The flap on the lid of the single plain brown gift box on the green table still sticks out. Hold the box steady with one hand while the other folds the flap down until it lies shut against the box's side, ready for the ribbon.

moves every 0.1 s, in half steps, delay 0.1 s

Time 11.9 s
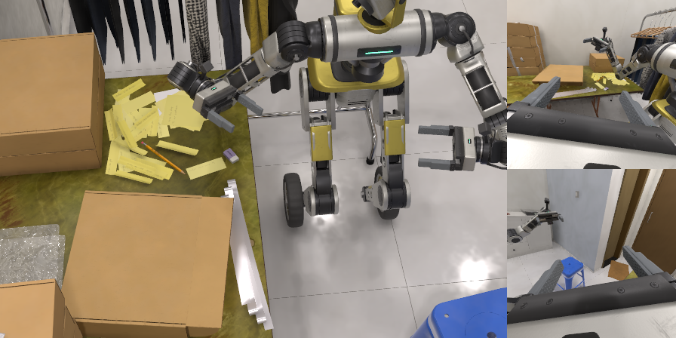C553 R489851548577507437442465426110e467907620 L594858534401507514515516597110e664898581

hold
Le515490503
Le538474507
Le550464509
Le550458509
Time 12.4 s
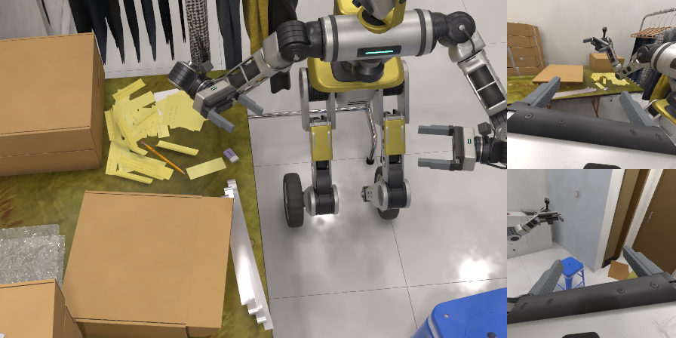C553 R489851548577507437442465426110e467907620 L594858534401507514515516597110e671893582

Le548456508
Le542454506
Le538452507
Le533452507
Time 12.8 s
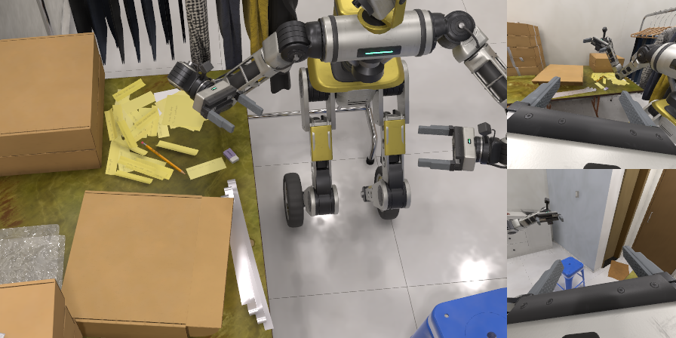C553 R489851548577507437442465426110e467907620 L594858534401507514515516597110e680884584

Le530450504
Le525454504
Le523452505
R495500496502502499500 L496500500e514462501
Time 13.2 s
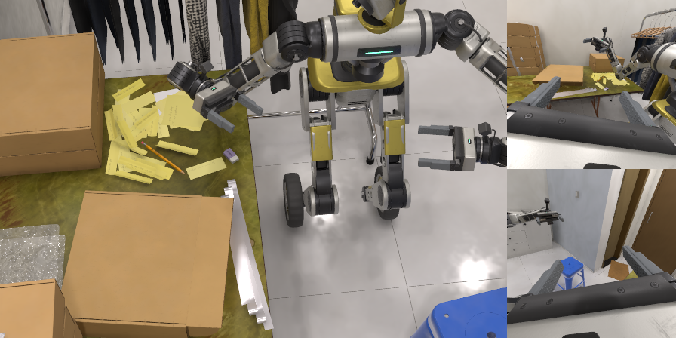C553 R489851548577507437442465426110e467907620 L594858534401507514515516597110e685873585

R487502489504508500500 L483502502501500497500e503484496
R475506479508514498500 L469504506503498496500e492498490
R466510471513520495500 L455504509505498493500e488500486
R456512462518526495500 L444504510506496490500e486494483
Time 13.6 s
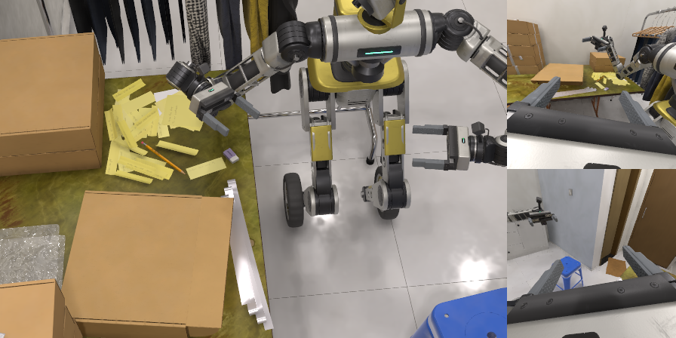C553 R485852544571510430435471430110e466905621 L588859535401509514515514598110e685871583

R449514457519530497500 L435506511506496490500e479490475
R444514456520532496500 L432506510506496490500e478484473
R443514454520534496500 L431506511506496490500e475480471
R444514456520534496500 L431506511506496490500e472480470
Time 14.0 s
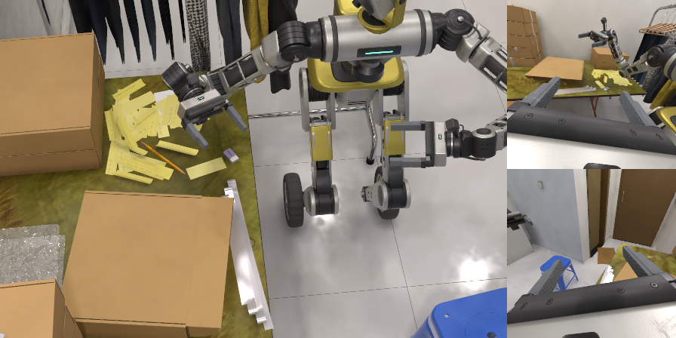C553 R474855536556518419421481441110e463902622 L575860537402516512513509599110e681869579

R444516456519534494500 L432508512506496490500e469476469
R444516456519534494500 L431508511506496490500e467472468
R443514458520534496500 L431506511506496490500
R443516458520532496500 L432506512506496490500
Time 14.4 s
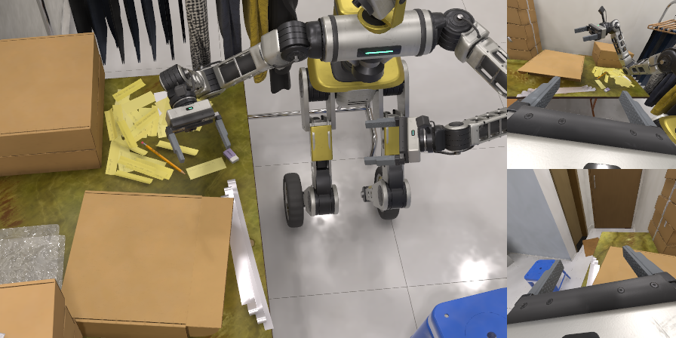C553 R462858526536529411408492460110e458896622 L560861539403522510511504599110e675864572

R443514458519532494500 L432506512506494490500
R443516458520534496500 L431506511506494490500
R444516460520534496500 L431506511506496490500
R444516460520534496500 L431506511506496490500
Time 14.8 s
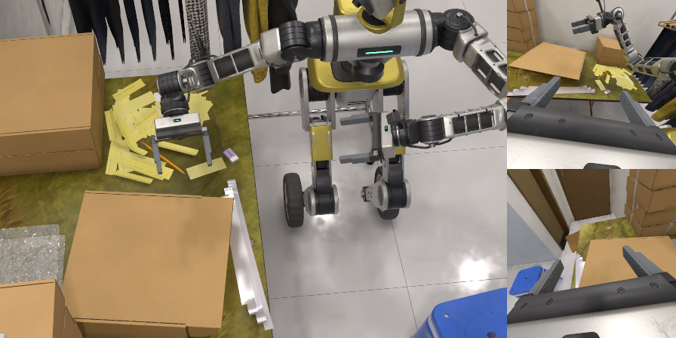C553 R450862517515541410401500483110e453888620 L545863542405529508508498600110e665857565

R444514460519534494500 L431508511505496488500
R445514462521532493500 L432508512506496490500
R445516462522532495500 L432506512506496490500e433446486
R445516462520532496500 L432506512506496490500e431448490
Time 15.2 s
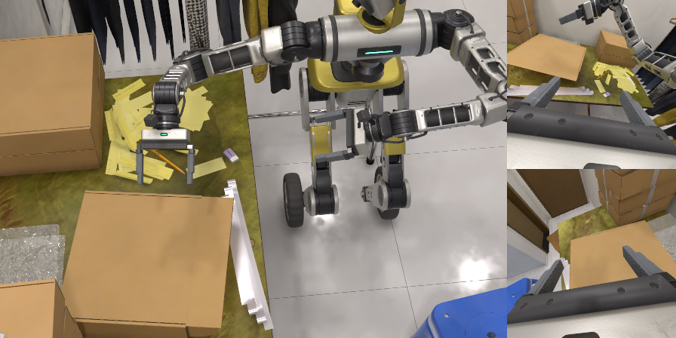C553 R437865508494557418401506511110e447871615 L528865545407537507504493600110e649845560

R446516464520534496500 L432506512506496490500
R446514464520534496500 L433506512506494490500
R444514465520532496500 L432506510506494490500
R443514467519532494500 L431506511506496490500
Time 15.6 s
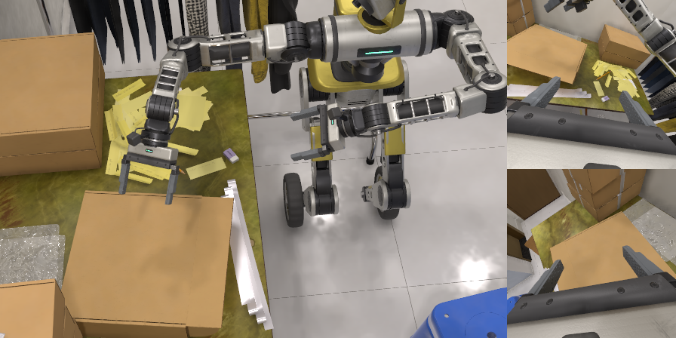C553 R424869500478569431407506536110e447848607 L513866547410544506500488599110e633836559

R445516466519534494500 L432506512506496490500
R449514466520532496500 L434506513506496490500
R455512468519528497500 L440506510504496491500
R462510473516524496500 L449506507504496491500
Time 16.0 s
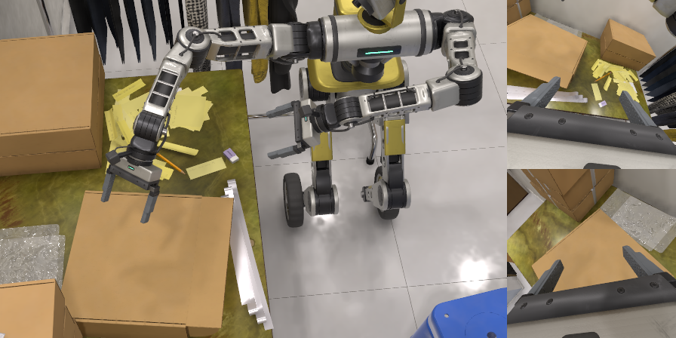C553 R414871494467577446416503555110e453834595 L500867550413550506497484599110e620833560

R472508479511518496500 L461502508503498494500
R485506485508512498500 L475502505
L489500501
R499500498
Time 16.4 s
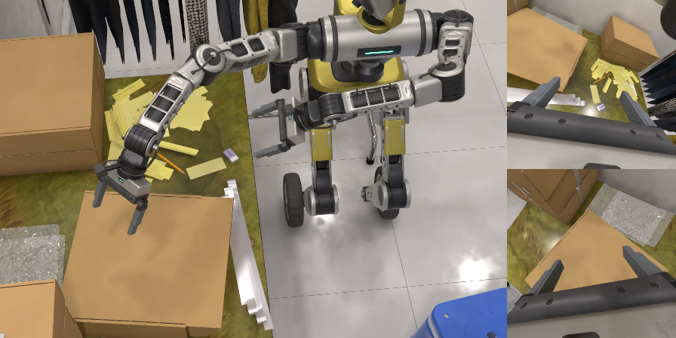C553 R409873490463582457424500565110e463833577 L493868551415553506495482598110e610833563

hold
L500500500
R500502500 L500504500
R500510500e496514502 L500512500e499504503
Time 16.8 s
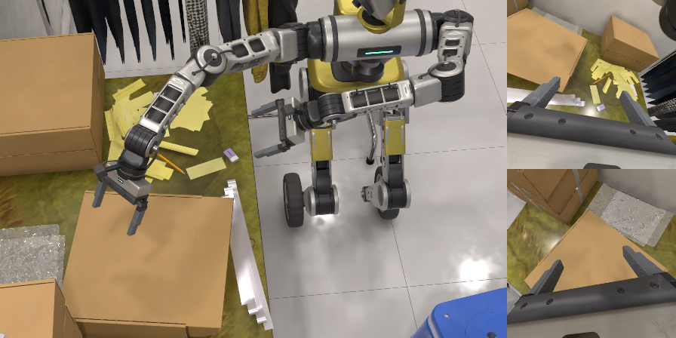C553 R409873490463582457424500565110e463833577 L493868551415553505495482598110e610833563

R500524500e498528501 L500524500e499518503
R498538501e500538500 L500534500e499534503
R499546498e500544500 L500544500e500544500
R500552500e496546502 L500552500e499548498
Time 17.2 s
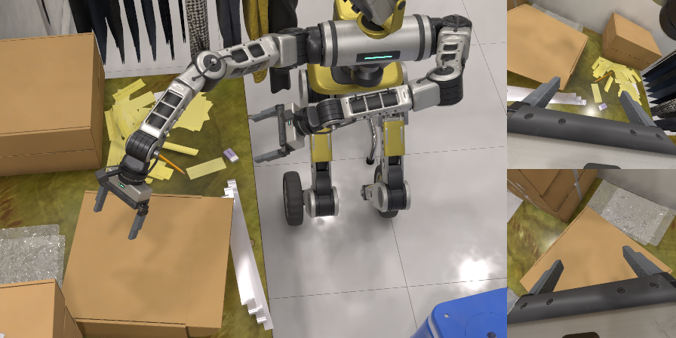C553 R409880490463582457424500565110e463840578 L493875551415553505495482598110e610839563

R500550500e497544504 L500550500e499546498
R500544500e498540501 L500544500e500542500
R500538500e500538500 L500538500e500538500
R500536500e500538500 L500536500e500538500
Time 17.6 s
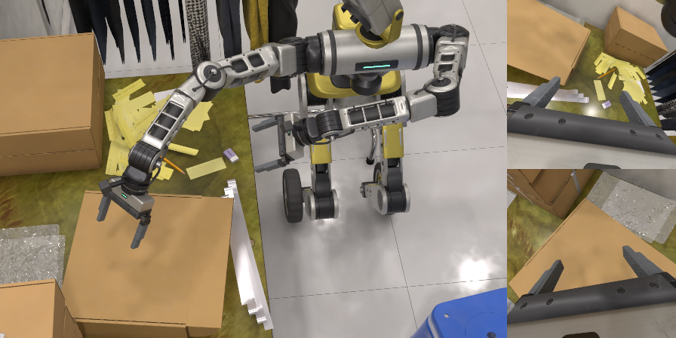C553 R409890490463582457424500565110e462849578 L493885551415553505495482598110e610848563

R500538500e500538500 L500538500e500538500
R500538500e500538500 L500538500e500538500
R500536500e500536500 L500536500e500536500
R500534500e500534500 L500534500e500534500
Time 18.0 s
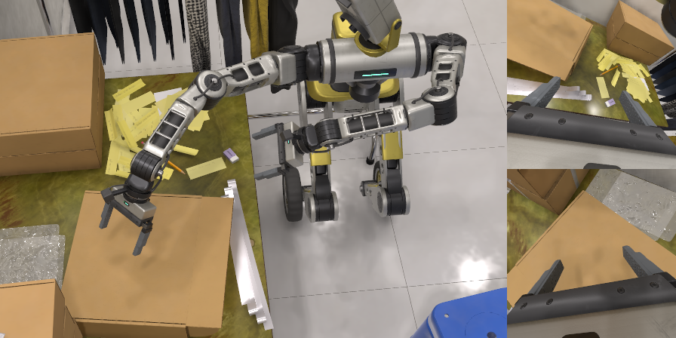C553 R409898490463582457424500565110e462857578 L493893551415553505495482598110e610857563

R500532500e500534500 L500532500e500534500
R500534500e500534500 L500534500e500534500
R498534501e501534502 L500534500e500534500
R500534500e501534502 L500534500e500534500
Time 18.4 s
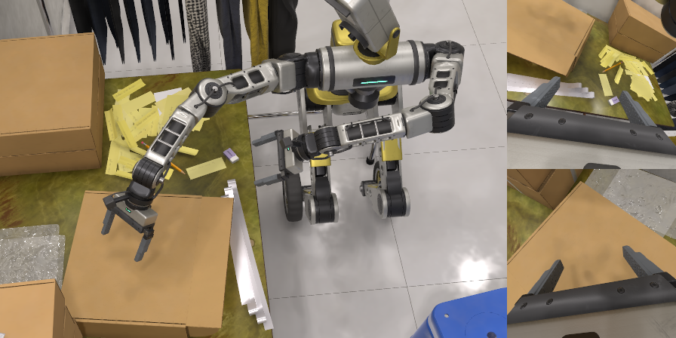C553 R409906490463582457424500565110e462864578 L493901551415553505495482598110e610864563

R500536500e500536500 L501536502e500536500
R500534500e500536500 L500534500e501536502
R500526500e504534498 L500526500e499532503
R502512499e504522498 L500512500e499518503
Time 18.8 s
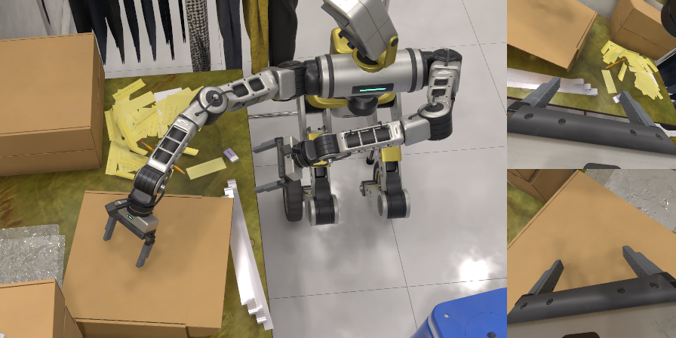C553 R409912490463582457424500565110e463872578 L493908551415553505495482598110e610871563

Re502508499 Le499506503
hold
hold
hold
R500506500
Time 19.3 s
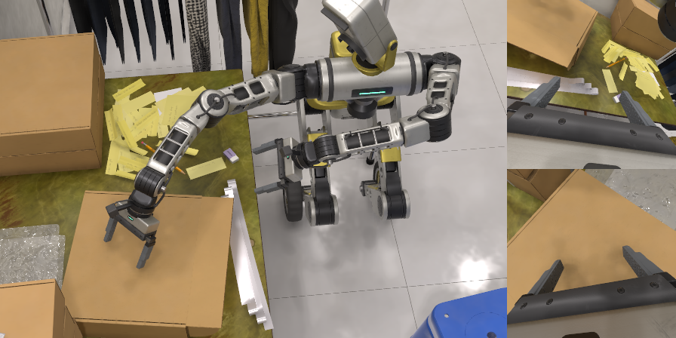C553 R409913490463582457424500565110e463873578 L493908551415553505495482598110e610872563

R500510500
R500512500
R500512500
R502512499
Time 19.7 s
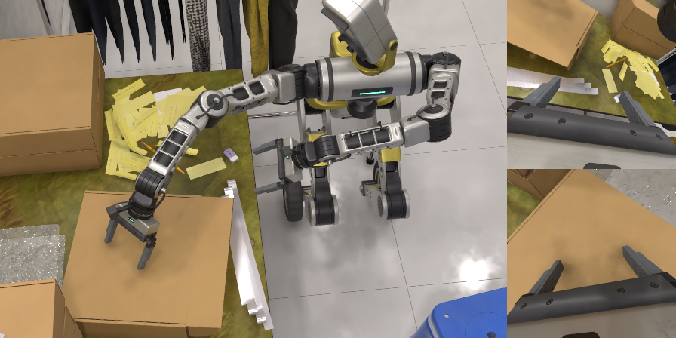C553 R409915490463582457424500565110e463874578 L493908551415553505495482598110e610872563

R502512499
R503512501
R501512502
R500514500
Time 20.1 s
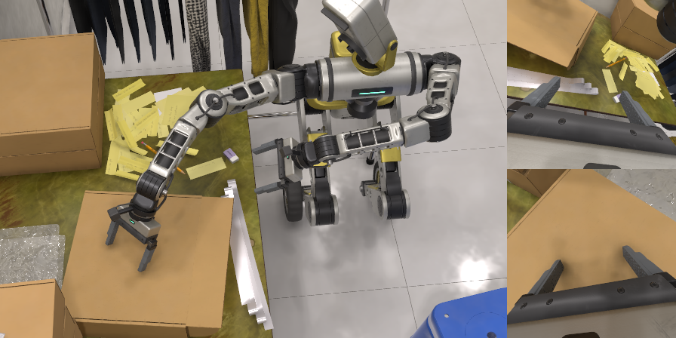C553 R410916490463582456424500565110e462874578 L493908551415553505495482598110e610872563

R500502500500500500500
hold
hold
hold
hold
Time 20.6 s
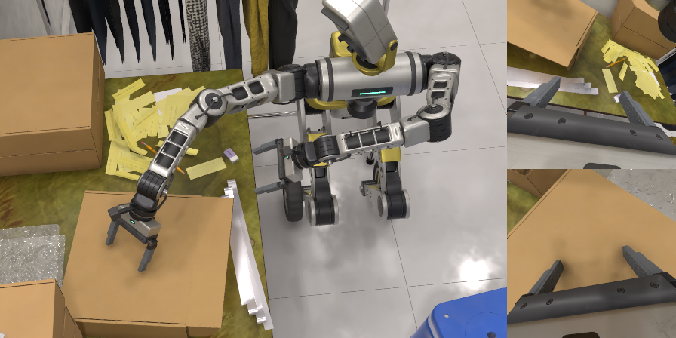C553 R410916490462582456424500565110e462874579 L493908551415553505495482598110e610872563

hold
R500506500502500499500
R501510502
R507512501
R515512503
R525512504
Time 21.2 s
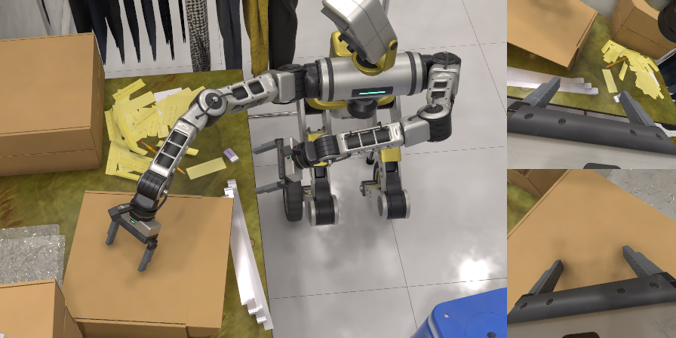C553 R410916490462581456424500565110e461873580 L493908551415553505495483598110e610872563

R531512506
R536512508
R542512509
R543512508
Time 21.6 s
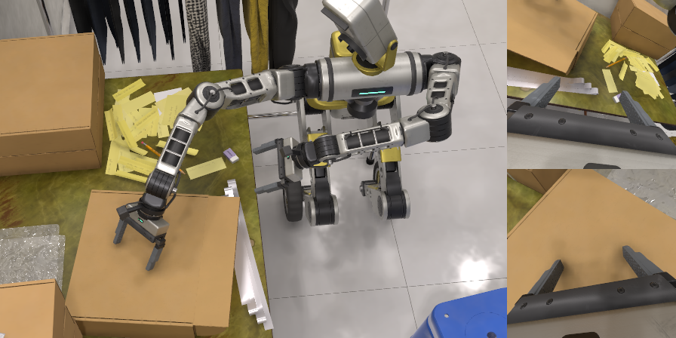C553 R415916491462581456424500565110e460871583 L493908551415553505495483598110e610872563

R542512509
R542512509
R542512509
R539512508
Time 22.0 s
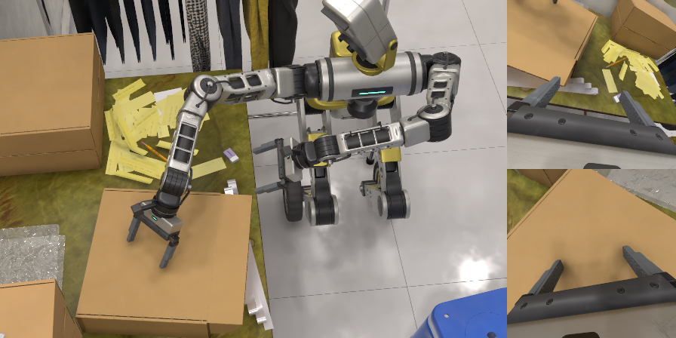C553 R425916492462581456424500565110e458868588 L493908551415553505495482598110e610872563

R534512509
R527512508
R519512506
R511512503
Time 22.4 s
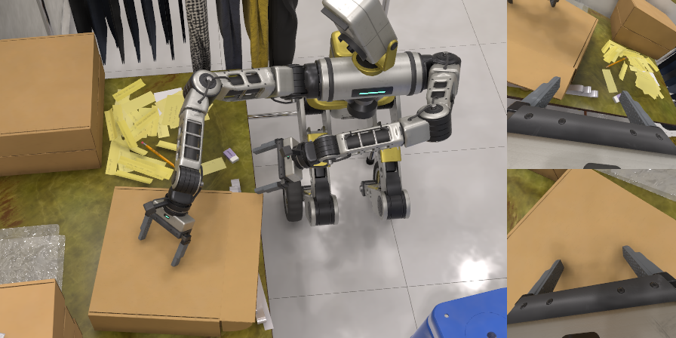C553 R431916494462581456424500565110e458867590 L493908551415553505495483598110e610872563

hold
hold
L502512499
L504526498
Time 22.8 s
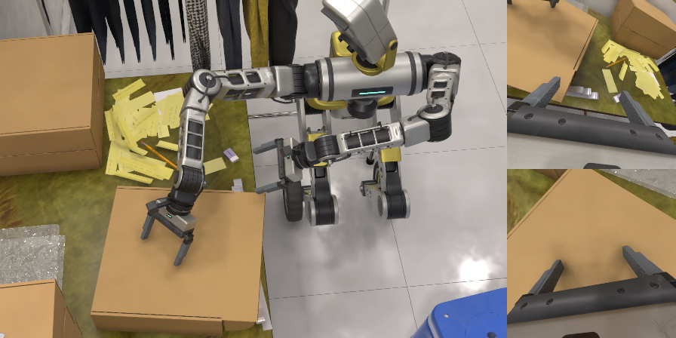C553 R432916494462581456424500565110e458867590 L493908551415553505495483598110e610872563

L504536498501500502500
L501540497500500504500
L499542498500500509500
L496544500501500515500
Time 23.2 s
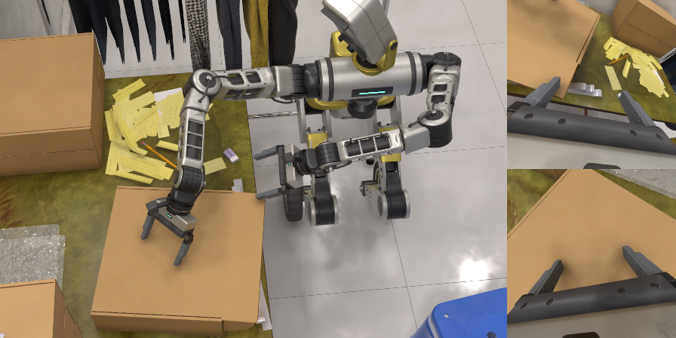C553 R432916494462581456424500565110e458867590 L494915551414550505496482598110e611876562

L489546501502500517500
L482548501502500517500
L475544500501500518500
L469538501501500518500
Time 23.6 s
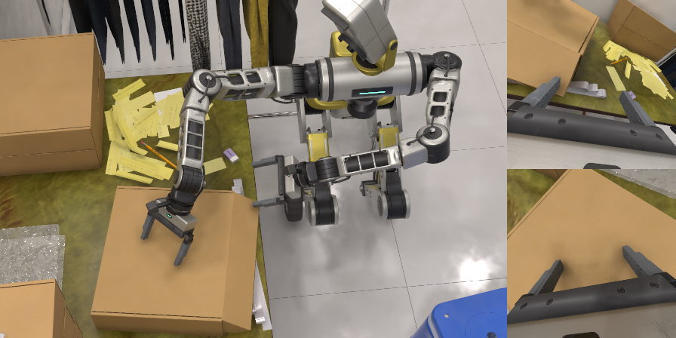C553 R432916494462581456424500565110e458867590 L490926551407537506499481598110e611894559

L467530502501500515500
L466522500501500513500
L469514501501500513500
L471510502501500511500
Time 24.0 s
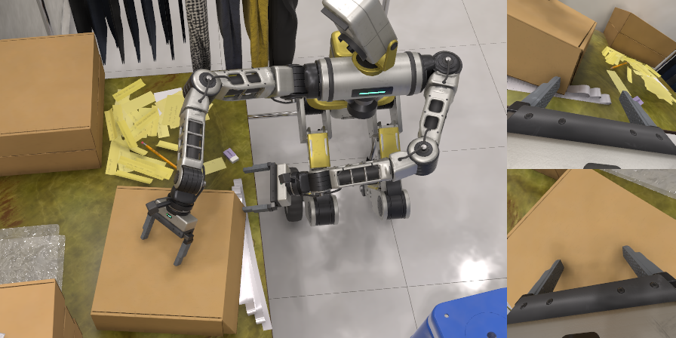C553 R432916494462581456424500565110e458867590 L484931551404528506501481598110e608905561

L476506502503500510500
L479504500502500508500
hold
L496502500499500503500
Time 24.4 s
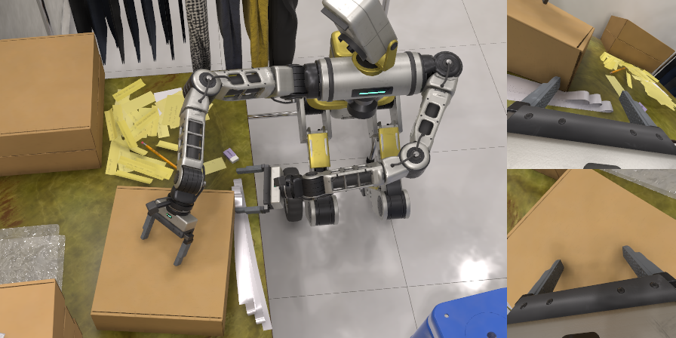C553 R432916494462581456424500565110e458867590 L479932552403522507502480598110e603915565

hold
hold
R497512499 L509498500501500497500
R490512499 L520492498501500493500
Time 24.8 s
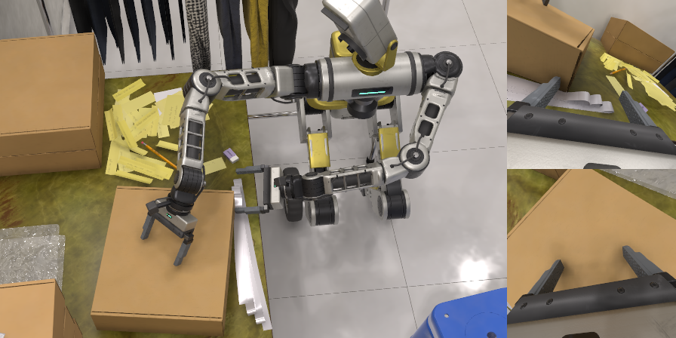C553 R432916494462581456424500565110e458867590 L479932552402521506502480598110e603916566

R477512496 L534486495500500488500
R468512495 L544484497499500487500
R460512494 L551480497499500485500
R458510494 L554474495500502484500
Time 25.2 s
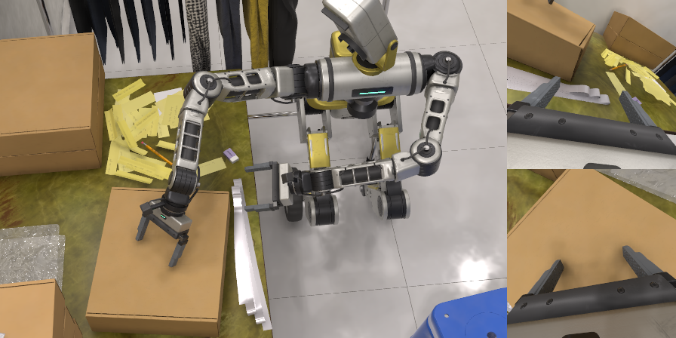C553 R427916493463582456424500564110e458868588 L489928551405530506500481598110e612901560

R456510495 L554470495499502482500
R456510495 L554470495499500482500
R456510495 L554468498499500482500
R458512494 L553466496500500484500e537428505
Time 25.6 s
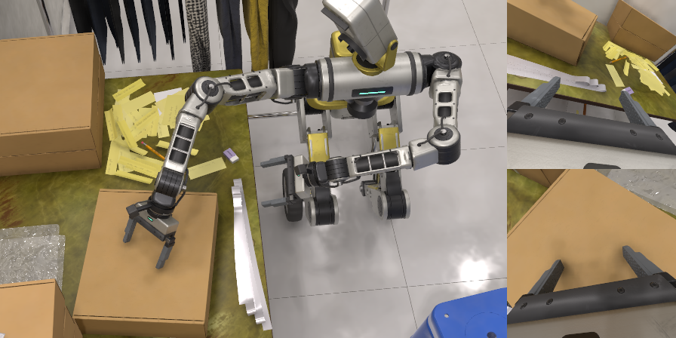C553 R419916491463582456423500564110e460870584 L501921550409542505497481598110e621885558

R460512494 L546466497499500485500
R463512495 L539470497499500485500
R469512497 L530478497500502488500
R476512497 L521484497501502493500
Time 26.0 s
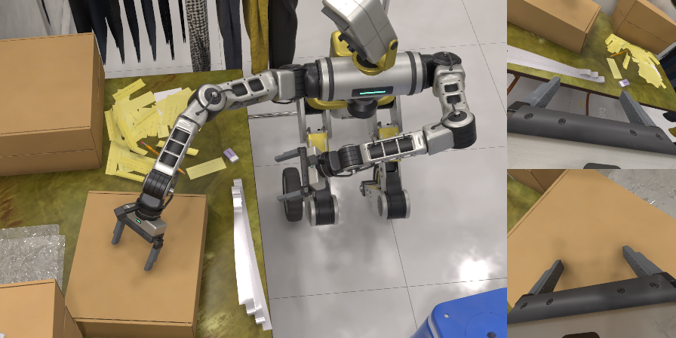C553 R413916490463582456423500564110e461872581 L509915550414550505495483598110e626874560

L511492499500500496500
hold
hold
hold
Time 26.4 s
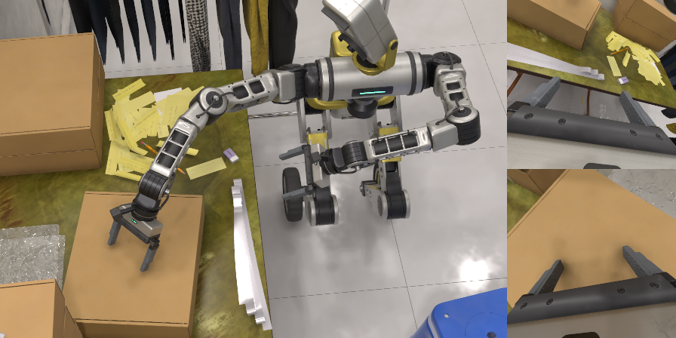C553 R411916490463582456423500564110e462873579 L511913550415553505495483598110e628871560

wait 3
L496502497
hold
hold
L499502498
hold
R496502505
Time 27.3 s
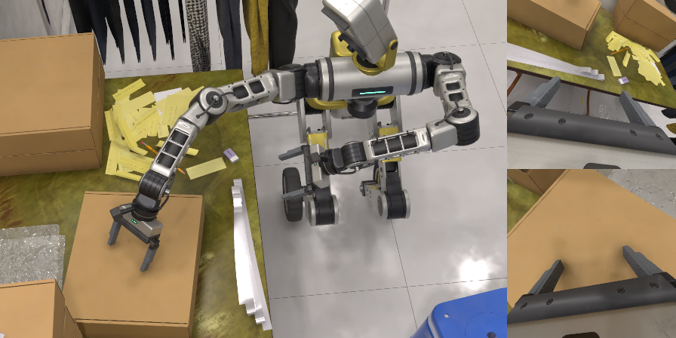C553 R411916490463582456423500564110e462873579 L511913550415552505495483598110e627872560

R499482507
R509456516
R522428524e488472536
R531424536
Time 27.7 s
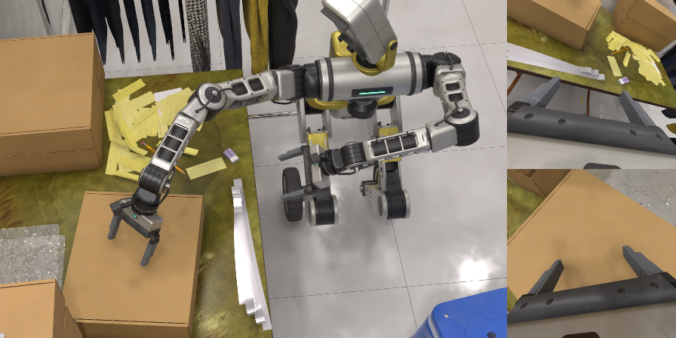C553 R413908493463582456424500565110e460869584 L511913549415553505495483598110e627872560

R537428543
R538440545
R532458537
R521478525
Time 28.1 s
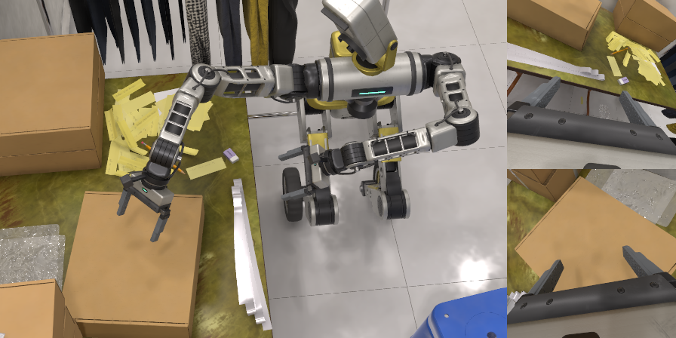C553 R420895502463582456424500565110e457864595 L511913549415553505495483598110e627872560

R508492511
hold
hold
hold
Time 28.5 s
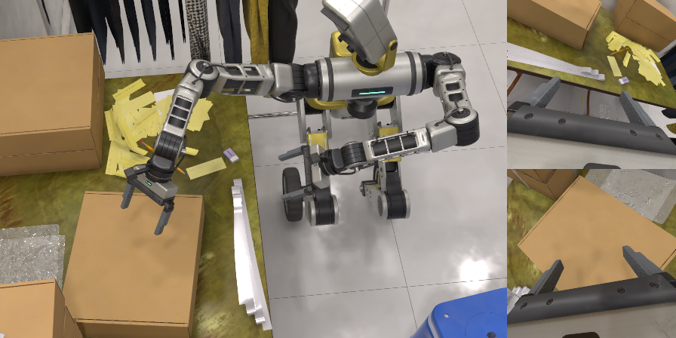C553 R421894503463582457424500565110e456864596 L511913549415553505495483598110e627872560

hold
R500500500
hold
hold
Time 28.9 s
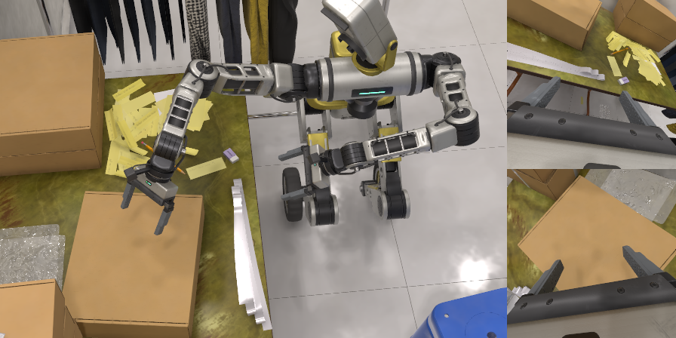C553 R422894503463582457424500565110e456864596 L511913549415553505495483598110e627872560

hold
hold
hold
hold
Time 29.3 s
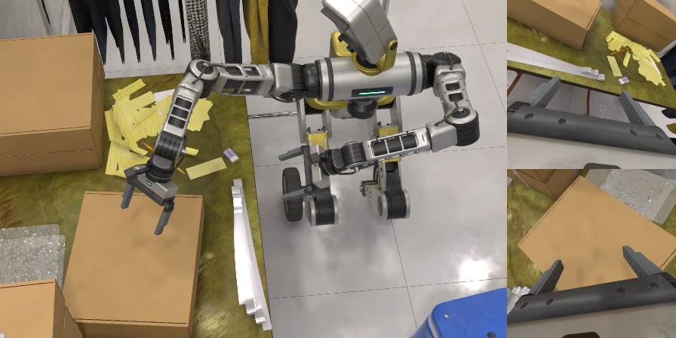C553 R422894503463582457424500565110e456864596 L511913549415553505495483598110e627872560

done
